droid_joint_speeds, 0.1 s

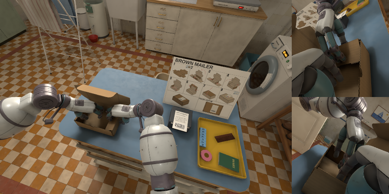R joints 64 27 -33 80 94 -77 -66, 749 -67 53, -1 36 -93, 0 93 36, 37, tips 21 29 153, 30 87 154, 6 87 154. L joints 62 34 -43 103 56 -67 -16, 726 64 60, 12 0 -99, -51 86 -6, 49, tips 19 -24 153, 30 -94 155, 6 -93 154. Torso joints 469. Base. Camera 443 -297 730, 60 14 -79, 28 -96 5

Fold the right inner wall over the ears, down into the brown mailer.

[0.15, 0.02, -0.25, 0.03, -0.27, -0.03, 0.23, 0.70, 0.000, 0.000, 0.000, 0.000, 0.000, 0.000, 0.000, 0.000, 0.000, -0.09, 0.15, 0.08, 0.49, -0.32, 0.15, 0.10, 0.58, 0.009, 0.005, 0.000, 0.000, 0.000, 0.000, 0.000, 0.000, 0.000, 0.002, 0.000, 0.000, 0.00]
